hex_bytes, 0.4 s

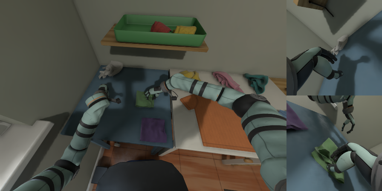R 53 519 354, -20 98 1, -98 -20 4, 20, tips 12 23 104, 18 56 105, 3 56 105. L -214 464 356, -10 93 35, 29 37 -88, 34, tips 12 -16 104, 18 -63 106, 3 -63 105. Base. Head -3 41. Camera 1277, 1 81 59, 100 -1 0

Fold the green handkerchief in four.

85372C7DC92180A7E9B977FF7F47FF80080080080080080080080080080080080091E800800800800800800800800800800800800800800
